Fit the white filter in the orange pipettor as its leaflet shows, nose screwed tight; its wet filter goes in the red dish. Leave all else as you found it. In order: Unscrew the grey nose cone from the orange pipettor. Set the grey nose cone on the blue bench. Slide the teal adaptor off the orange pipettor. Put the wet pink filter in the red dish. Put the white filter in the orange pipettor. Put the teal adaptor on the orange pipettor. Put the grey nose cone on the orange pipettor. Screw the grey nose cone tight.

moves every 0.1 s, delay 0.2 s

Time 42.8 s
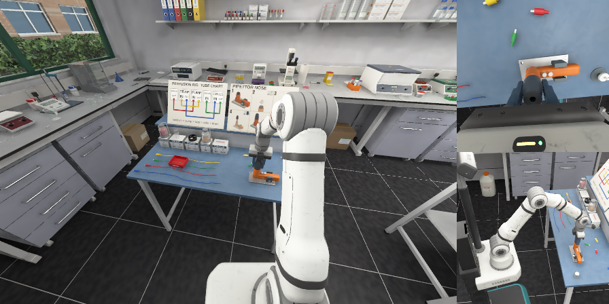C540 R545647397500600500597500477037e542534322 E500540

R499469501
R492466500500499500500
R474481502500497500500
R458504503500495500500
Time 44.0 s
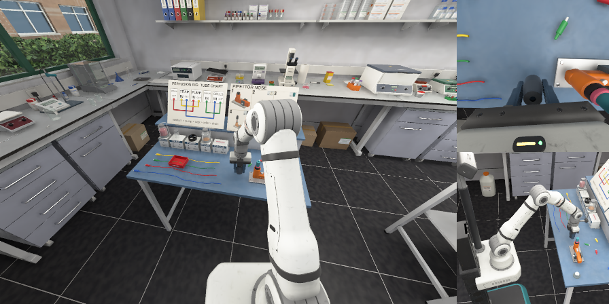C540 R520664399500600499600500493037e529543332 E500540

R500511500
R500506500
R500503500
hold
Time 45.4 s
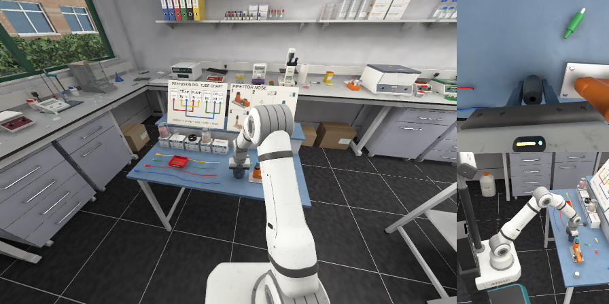C540 R519670399500600500600500494043e528546334 E500540

hold
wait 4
R500489500500500500488
R500477500
R501467499504502499500
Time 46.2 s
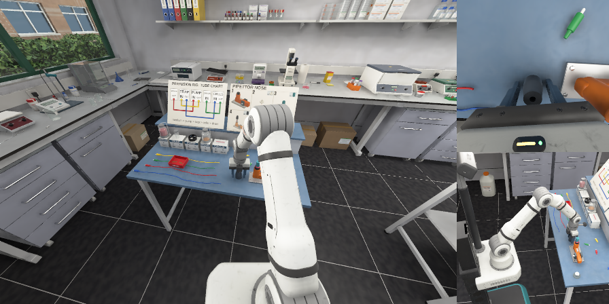C540 R519668399500600500600500494053e529545333 E500540

R502463499508505498500
R505464499511508496500
R508467499514510495500
R512471498515511495500
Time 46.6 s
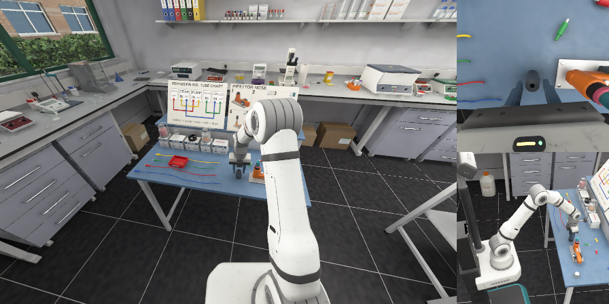C540 R520655399503600508599498489042e529536323 E500540

R515473497516511496500
R519476497516511496500
R521480497515510495500
R522484497513510495500
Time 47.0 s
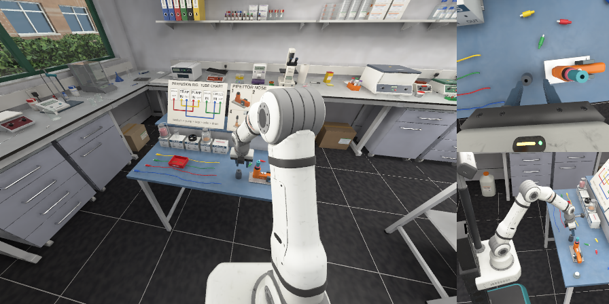C540 R526643398512595529596496472042e531527310 E500540

R521487497512509496500
R520489497512509496500
R520491497511508496500
R519494497510507496500
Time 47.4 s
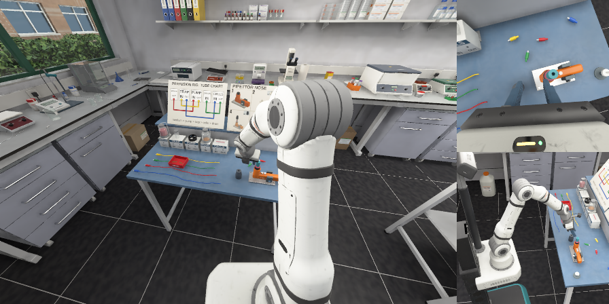C540 R535637397523586544591497459042e533523303 E500540

R518496498509507497500
R514497498508506498500
R509499499505504498500
R505500499
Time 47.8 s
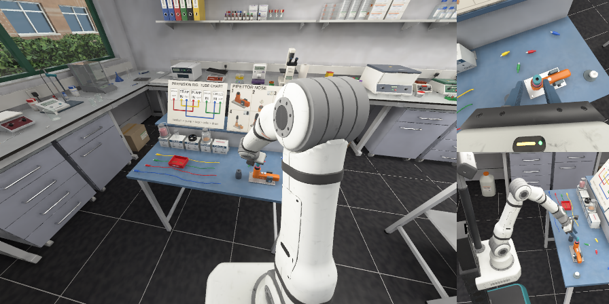C540 R543634396533578554586499449042e534522300 E500540

hold
R500500500501500500500
hold
R500500500500500500500
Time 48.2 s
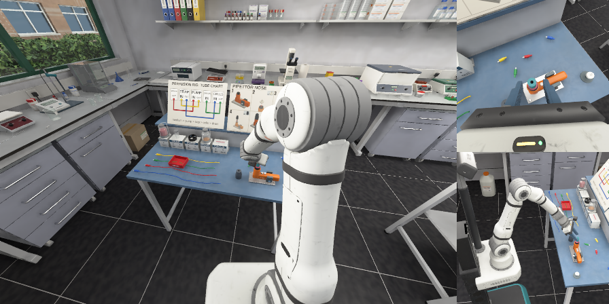C540 R544634396535575556585500447042e534522301 E500540

hold
hold
R501504503
R503508506
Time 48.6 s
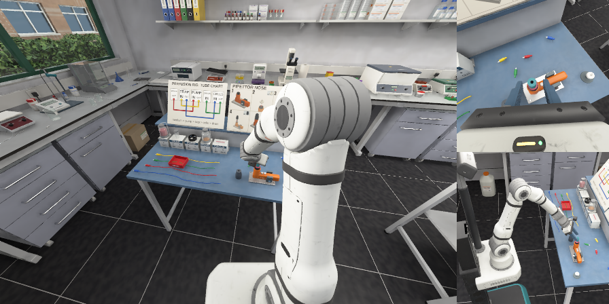C540 R544634396535575556585500447042e534522301 E500540

R504513508
R504516508
R502515505
R501511502
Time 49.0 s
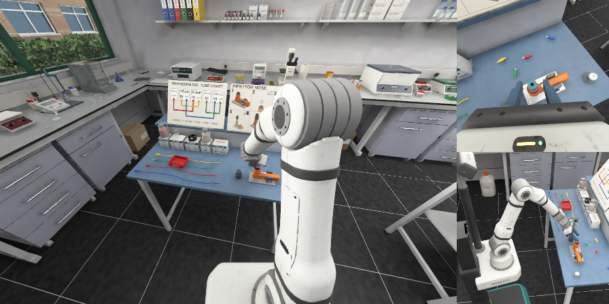C540 R546639399535575556585500447042e533525306 E500540

R500506500
hold
R500500500
hold
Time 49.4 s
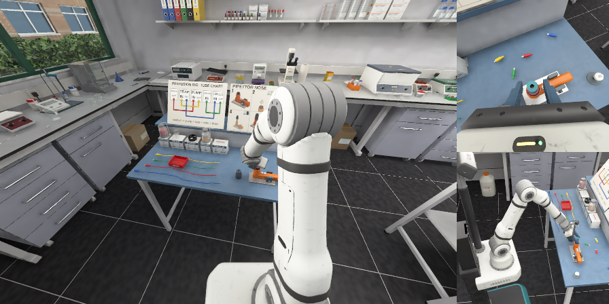C540 R546642399535575556585500447042e533526309 E500540

hold
hold
R500500500500500500460
R500500500500500500460
R500500500500500500460
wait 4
R500500500500500500463
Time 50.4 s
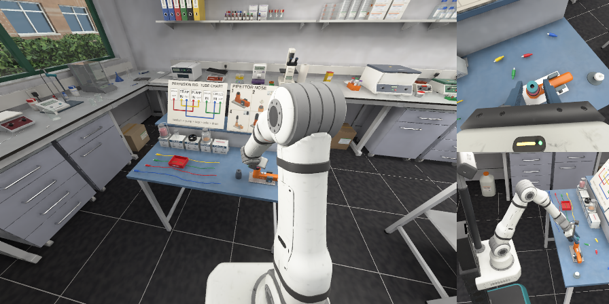C540 R546642399535575556585500447037e533526309 E500540

hold
hold
hold
hold
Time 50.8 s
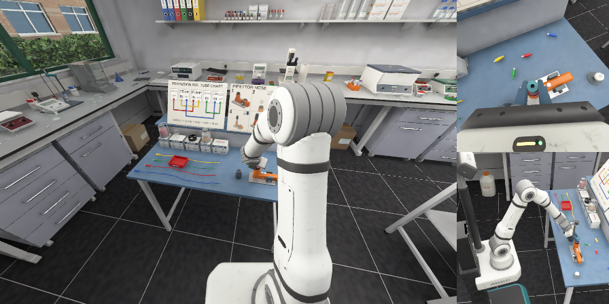C540 R546642400535575556585500447019e533526309 E500540

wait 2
R500491500
R497484498
R484489490500497500500
R469502482500495500500
R461516478500493500500
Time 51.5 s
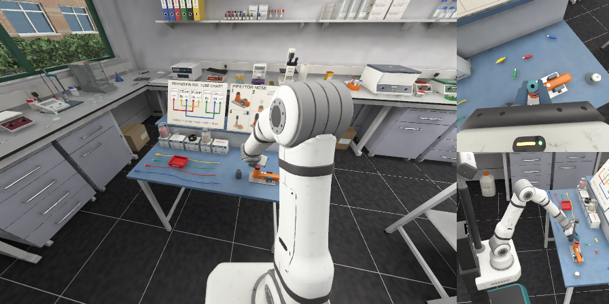C540 R543638398534575556586500448019e532524305 E500540

R459527477500492500500
R462537478499492500500
R467542481499493500500
R477543487500493501500
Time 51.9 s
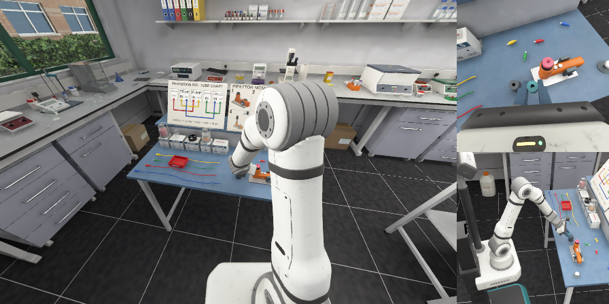C540 R525651388527575560591499459019e525526307 E500540

R487541491500494501500
R494531495500496500500
R498520498500498500500
R500511500
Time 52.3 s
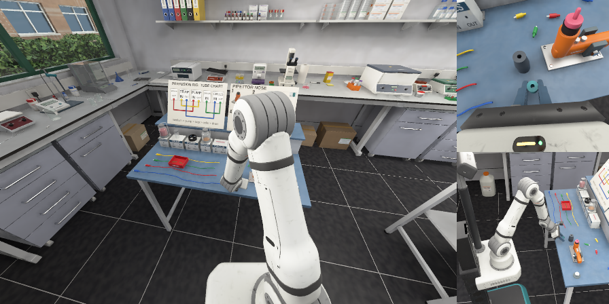C540 R519665385523575562594500466019e517535318 E500540

R501507500
hold
hold
hold
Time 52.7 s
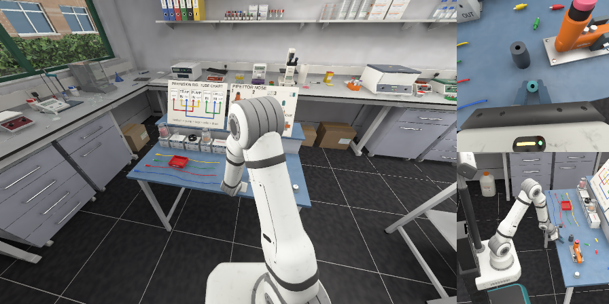C540 R519669385522575562594500467019e516537321 E500540

R500501500499500500519
hold
R500500500
R500500500500500500500
hold
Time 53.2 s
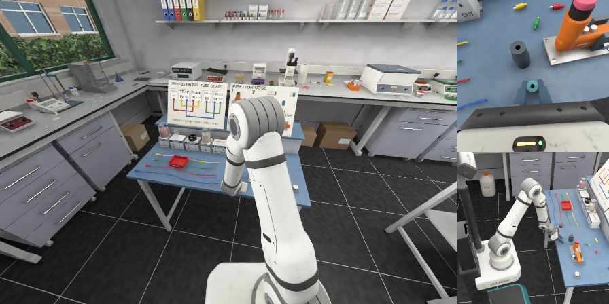C540 R519669385522576562594500466029e516537321 E500540

hold
R500490500500500500493
R501478501
R508466504500503500500
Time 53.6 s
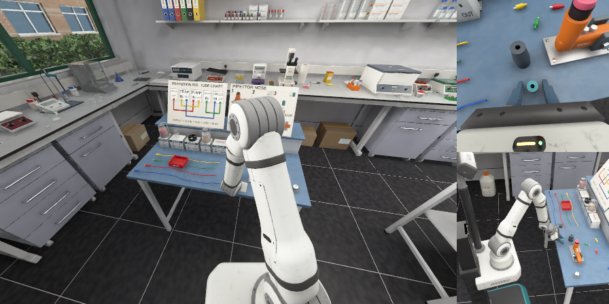C540 R519667385522576562594500466038e517536319 E500540

R516459509500506500500
R525459515500507500500
R533462519500508500500
R539467523500509500500
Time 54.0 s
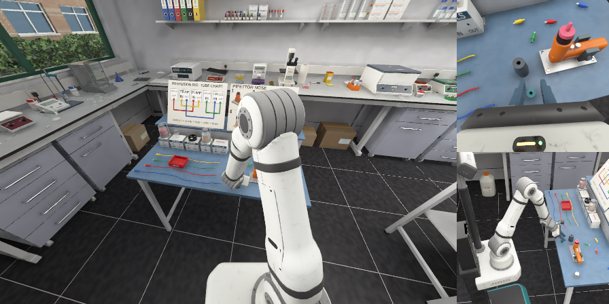C540 R524654387525575560592500461031e524527309 E500540

R540472524500508500500
R535482520500507500500
R527493515500506500500
R515505509
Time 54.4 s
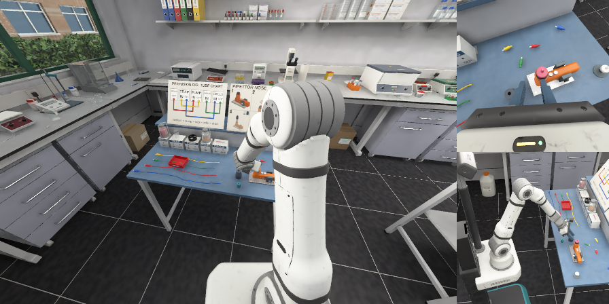C540 R542640397533576556586500449031e532525306 E500540

R505511503
R500509500
hold
hold
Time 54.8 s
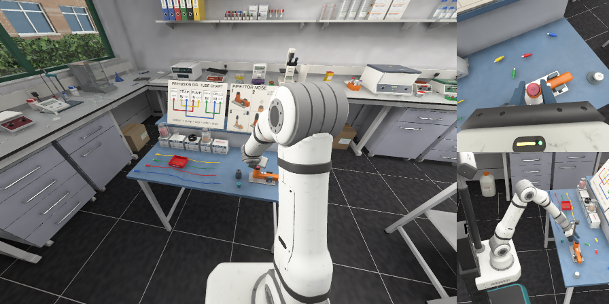C540 R546643399534576555585500447031e533526309 E500540

hold
R500500499500500500469
hold
hold
hold
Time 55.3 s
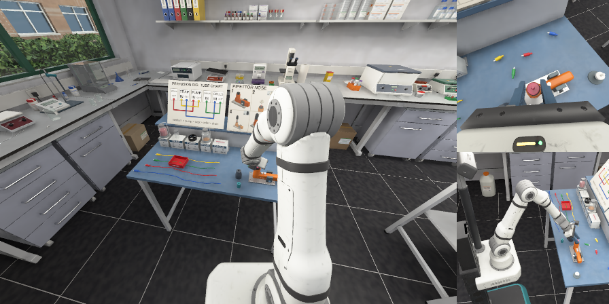C540 R546643399534576555585500447026e533526309 E500540

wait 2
R500499500500500500510
R500499500500500500504
R500498500
R500497500
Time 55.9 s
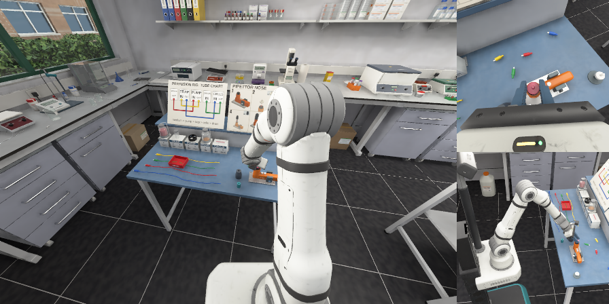C540 R546643399534576555585500447035e533526309 E500540

R500496500501500500470
hold
hold
hold
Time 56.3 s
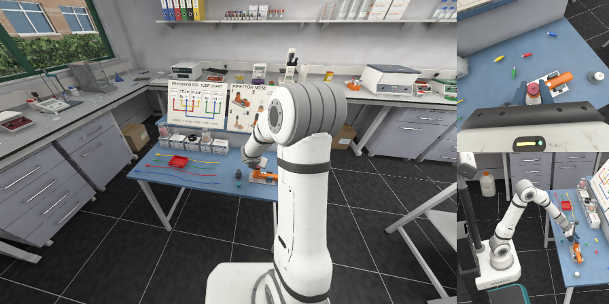C540 R546642399534575556585500447016e533526308 E500540

hold
hold
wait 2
R499492500
R494486501500499500500
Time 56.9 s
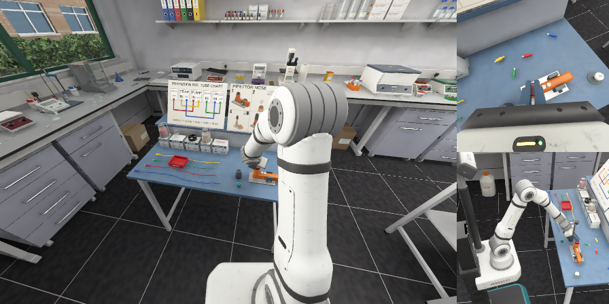C540 R546642399535575556585500447006e533526308 E500540

R478487505500496499500
R460493509500494500500
R449498512501493500500
R446501512501492500500
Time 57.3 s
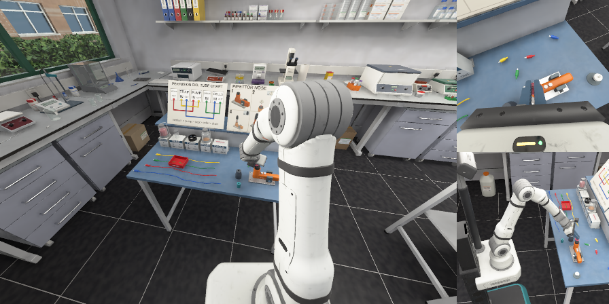C540 R537637401532575557587500451006e530525306 E500540

R445502512501491500500
R445503512501491500500
R445503512501491500500
R444503512501491500500
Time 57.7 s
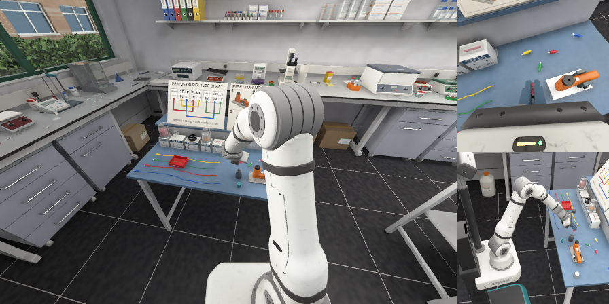C540 R517638406526574561592500461006e521528310 E500540

R444504513501491500500
R445504512501491501500
R446504512501491501500
R445505512501492500500
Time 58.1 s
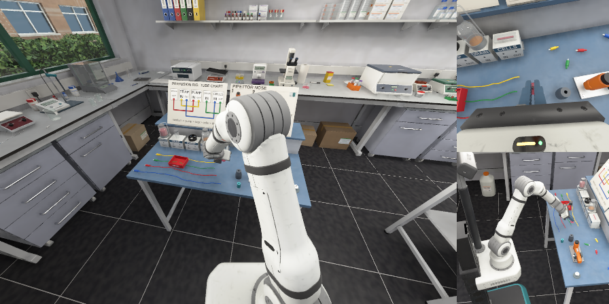C540 R493639412519574565596500472006e512534314 E500540

R445506512501492500500
R445506512501491500500
R446505512501491500500
R445506512501491501500
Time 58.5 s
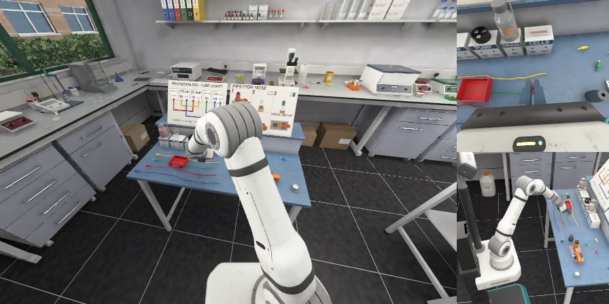C540 R470642417511573567599500484006e501541318 E500540

R445507512501491501500
R445508512501491500500
R447509512501491500500
R450510511501492500500
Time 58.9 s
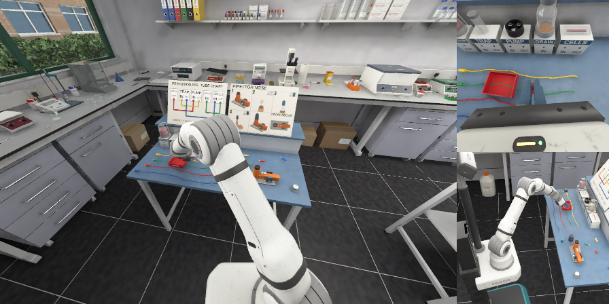C540 R443645423501572569600500498006e490552322 E500540

R463509509501494501500
R476508505501496501500
R490505503
hold
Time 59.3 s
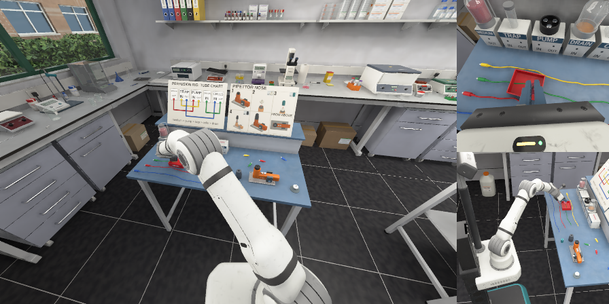C540 R428649427495572569600500507006e483562325 E500540

hold
hold
R497508502
R493517504
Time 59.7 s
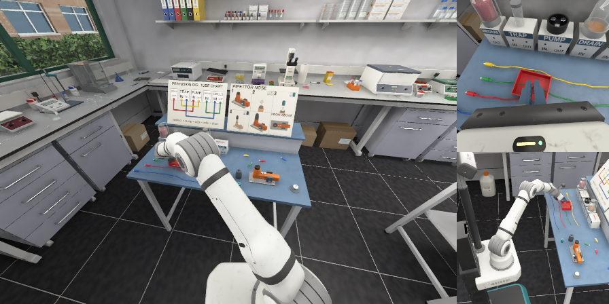C540 R426650427494571570600500508006e482563326 E500540

R494523503
R497521501
R499517500
R499515500
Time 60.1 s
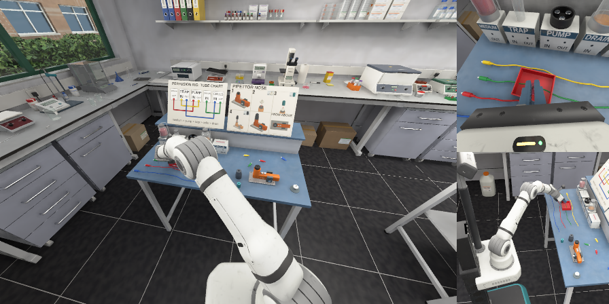C540 R424657428495572570600500508006e480569328 E500540

R500510500
R501506500
hold
R500503500
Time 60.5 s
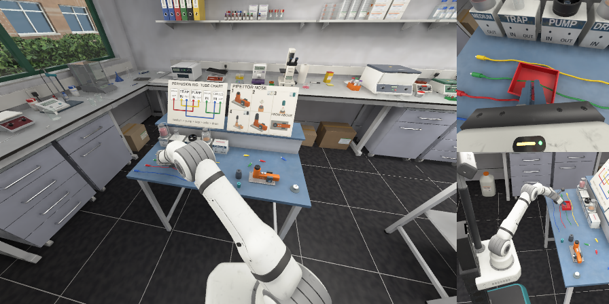C540 R423662429494571570600500508006e479571329 E500540

hold
hold
R500502500500500500514
R500501500
hold
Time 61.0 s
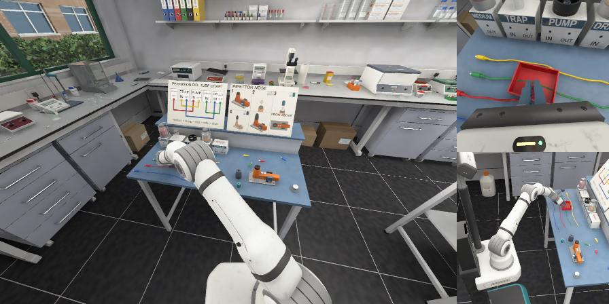C540 R423663429494571570600500508008e479571329 E500540

hold
hold
hold
hold
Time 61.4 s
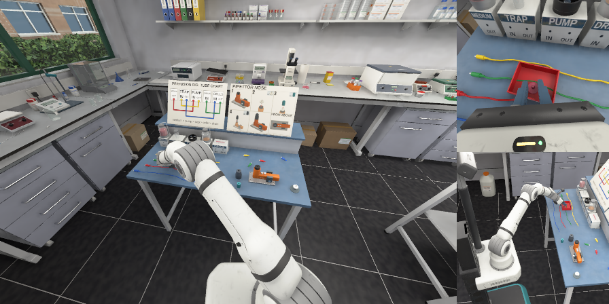C540 R423663429494571570600500508020e479571329 E500540

hold
R500489500500500500522
R503477499
R515467496500504500500
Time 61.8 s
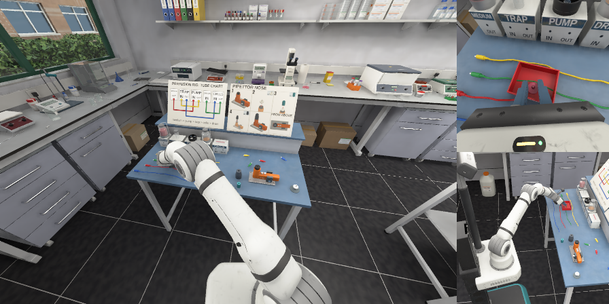C540 R424660429494571570600500508020e479571329 E500540

R530464492499507500500
R542469489499509500500
R551477486499510500500
R554484485499510500500
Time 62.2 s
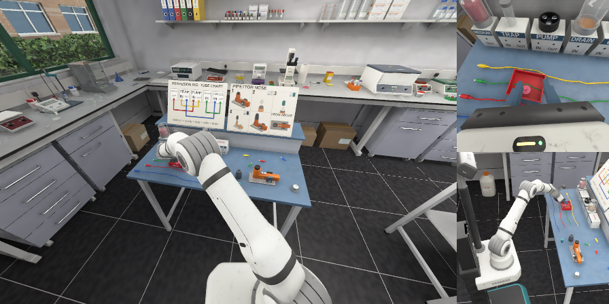C540 R437646425501572570600501498042e486557324 E500540

R555487485499509500500
R557489485499509499500
R557491484499510499500
R557493484499510500500
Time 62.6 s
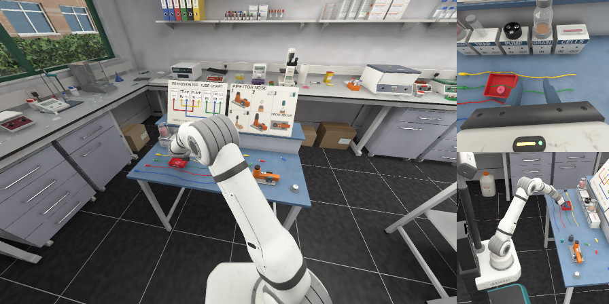C540 R461641418510572568599501484042e497544319 E500540

R557495485499510500500
R557495485499510500500
R556496484499510500500
R557497484499510500500
